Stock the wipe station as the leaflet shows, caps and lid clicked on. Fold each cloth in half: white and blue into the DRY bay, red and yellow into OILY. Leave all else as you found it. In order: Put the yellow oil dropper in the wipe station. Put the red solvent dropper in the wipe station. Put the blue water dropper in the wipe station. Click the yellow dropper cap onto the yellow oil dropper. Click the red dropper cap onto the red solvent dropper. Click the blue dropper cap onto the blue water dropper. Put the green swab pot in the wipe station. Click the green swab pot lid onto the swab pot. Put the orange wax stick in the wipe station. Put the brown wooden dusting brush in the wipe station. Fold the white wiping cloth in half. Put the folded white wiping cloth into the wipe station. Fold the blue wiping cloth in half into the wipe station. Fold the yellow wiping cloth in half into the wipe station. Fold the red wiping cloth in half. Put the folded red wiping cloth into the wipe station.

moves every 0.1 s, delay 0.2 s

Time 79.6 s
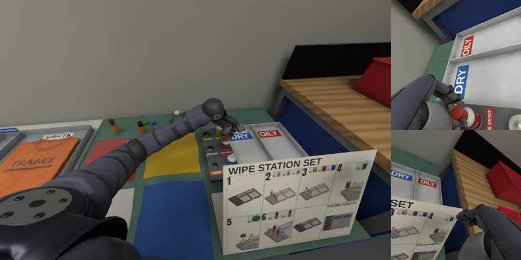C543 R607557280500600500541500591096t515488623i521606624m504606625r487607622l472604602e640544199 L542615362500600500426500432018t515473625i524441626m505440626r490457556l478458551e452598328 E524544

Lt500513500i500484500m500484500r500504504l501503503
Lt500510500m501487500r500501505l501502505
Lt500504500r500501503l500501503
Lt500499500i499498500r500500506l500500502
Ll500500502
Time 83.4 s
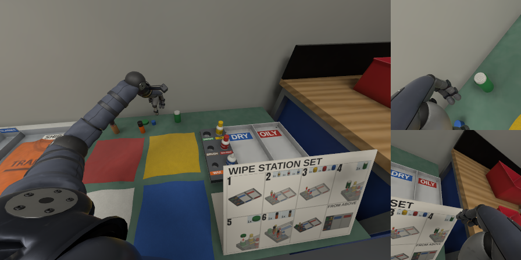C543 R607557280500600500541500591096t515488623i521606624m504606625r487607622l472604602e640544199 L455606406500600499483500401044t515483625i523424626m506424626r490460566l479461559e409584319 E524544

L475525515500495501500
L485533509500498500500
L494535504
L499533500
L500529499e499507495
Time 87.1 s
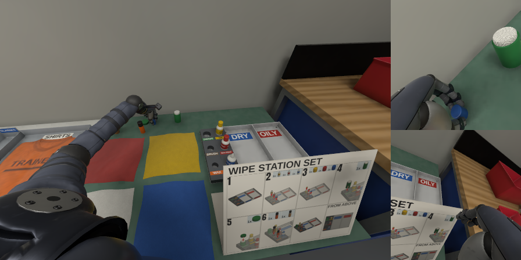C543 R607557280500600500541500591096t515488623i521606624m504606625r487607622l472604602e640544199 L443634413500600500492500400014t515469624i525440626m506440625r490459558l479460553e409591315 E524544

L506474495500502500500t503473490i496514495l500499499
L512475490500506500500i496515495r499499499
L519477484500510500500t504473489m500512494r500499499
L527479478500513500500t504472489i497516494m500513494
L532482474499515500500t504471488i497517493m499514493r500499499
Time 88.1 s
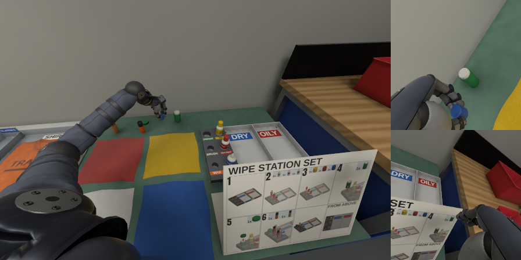C543 R607557280500600500541500591096t515488623i521606624m504606625r487607622l472604602e640544199 L465611395499600501460501408012t516468624i524441626m506440625r490457556l478458551e405586314 E524544

L531493473499516500500
L532494471500516500500
L534495469500515499500
L535495469499515500500
L534495469499516500500
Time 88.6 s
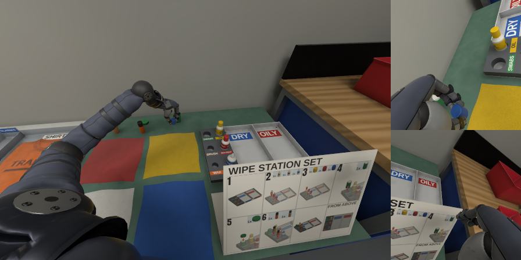C543 R607557280500600500541500591096t515488623i521606624m504606625r487607622l472604602e640544199 L483607379500600501436500423013t516468624i524440626m506440625r490457556l478458551e407587316 E524544

L534495469500516500500
L534495469500515499500
L534495469499515499500
L534495469499515500500
L534494470500515500500
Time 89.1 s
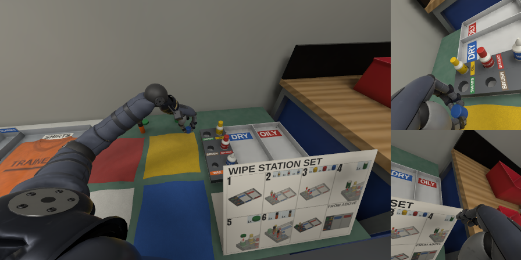C543 R607557280500600500541500591096t515488623i521606624m504606625r487607622l472604602e640544199 L502604362500600500416500445013t516468624i524440626m506440625r490457556l478458551e416591321 E524544

L533495472500515500500
L531497476500515500500
L533497480499512499500
L537498481499507500500
L539499483500504500500
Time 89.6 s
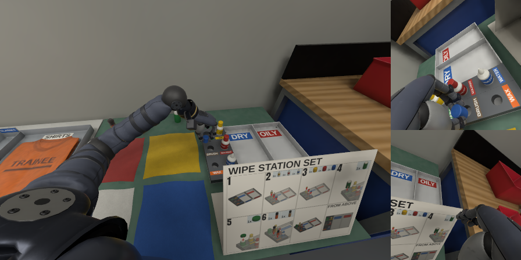C543 R607557280500600500541500591096t515488623i521606624m504606625r487607622l472604602e640544199 L520602347500600500404500471013t516468624i524440626m506440625r490457556l478458551e431593327 E524544

L538499487500503499500
L534500491500503499500
L529502493500503500500
L522507494
L513513496
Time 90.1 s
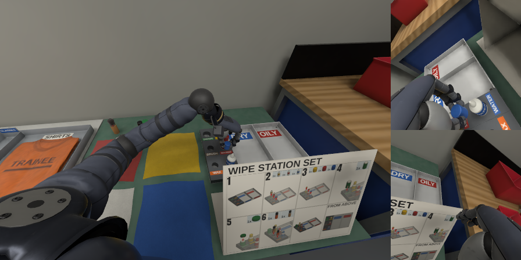C543 R607557280500600500541500591096t515488623i521606624m504606625r487607622l472604602e640544199 L540602339500600500402500479013t516468624i524440626m506440625r490457556l478458551e450594330 E524544

L506514499
L501512500
L499508500t502471488
L499504500
hold
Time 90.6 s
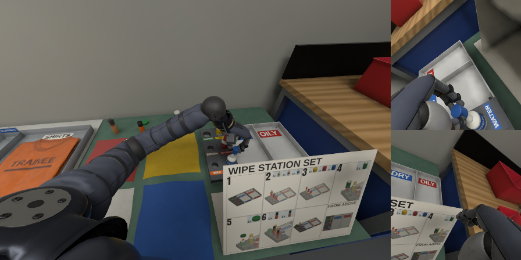C543 R607557280500600500541500591096t515488623i521606624m504606625r487607622l472604602e640544199 L545608338500600499402500480013t516468624i524440626m506440625r490457556l478458551e452597329 E524544

hold
hold
L499500500
L497500499
L497501499
L499503500
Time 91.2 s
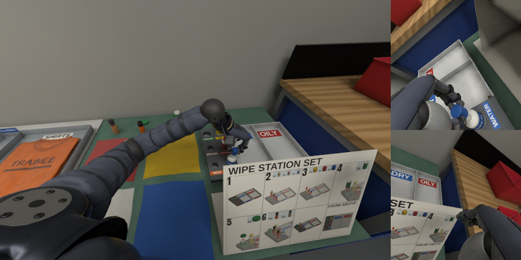C543 R607557280500600500541500591096t515488623i521606624m504606625r487607622l472604602e640544199 L545609338500600500402500480013t515468624i524440626m506440625r490457556l478458551e451598328 E524544

L500504500
L500505500
L500504500
L500504500
L500504500
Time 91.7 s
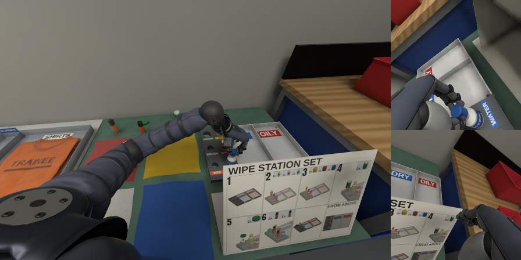C543 R607557280500600500541500591096t515488623i521606624m504606625r487607622l472604602e640544199 L544611338500600500402500480013t515468624i524440626m506440625r490457556l478458551e450599328 E524544

L500504500
L500504500
L499504500
L499504500
L500504500
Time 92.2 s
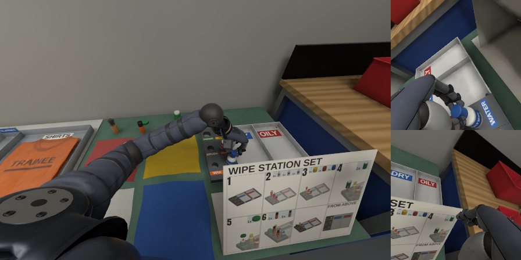C543 R607557280500600500541500591096t515488623i521606624m504606625r487607622l472604602e640544199 L544613338500600500402500480013t515468624i524440626m506440625r490457556l478458551e449599327 E524544

L500505500
L500504499
L500505499
L500507500
L500508500
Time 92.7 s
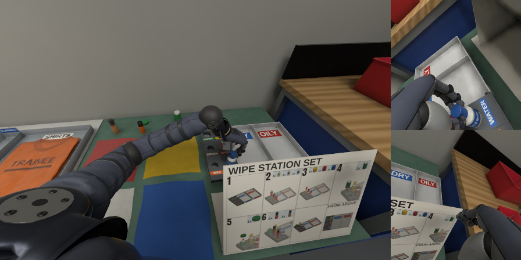C543 R607557280500600500541500591096t515488623i521606624m504606625r487607622l472604602e640544199 L544614338500600500402500480013t515468624i524440626m505440625r490457556l478458551e449600327 E524544

hold
L500500500500500500500
Lt502471488i496518492
L500501500
hold
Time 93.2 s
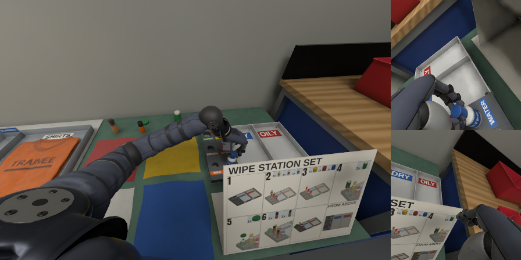C543 R607557280500600500541500591096t515488623i521606624m504606625r487607622l472604602e640544199 L545614338501600500402501480013t515468624i524440626m505440625r490457556l478458551e449600326 E524544

hold
hold
L499500500499500501500
L499499499
L500498500
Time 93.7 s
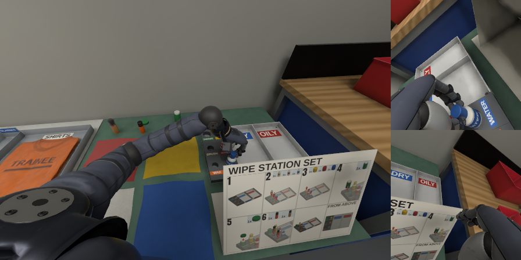C543 R607557280500600500541500591096t515488623i521606624m504606625r487607622l472604602e640544199 L544614338500600500402500480013t515468624i524440626m505440625r490457556l478458551e449600327 E524544

L500497500
L500497500
L500497499
hold
hold
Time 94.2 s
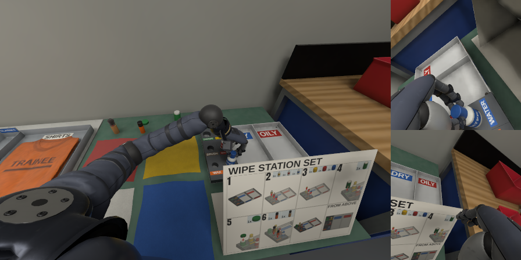C543 R607557280500600500541500591096t515488623i521606624m504606625r487607622l472604602e640544199 L544614338500600500402500480013t514468624i524440626m505440625r490457556l478458551e449600327 E524544

hold
L500501500
L500502500
L499503500
L499503500
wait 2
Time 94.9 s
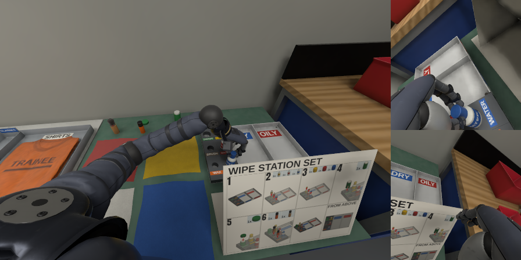C543 R607557280500600500541500591096t515488623i521606624m504606625r487607622l472604602e640544199 L544614338500600500402500479013t514468624i524440626m505440625r490457556l478458551e449600327 E524544

Lt501485496i498509497m500507497
Lt499500500i500501500m500501500
Lt500501500i500499500m500498500
Lt500502500i500497500m500497500
Lt500503500i499496500m500496500
Lt500507500i500492500m500492500r500501502l500501501
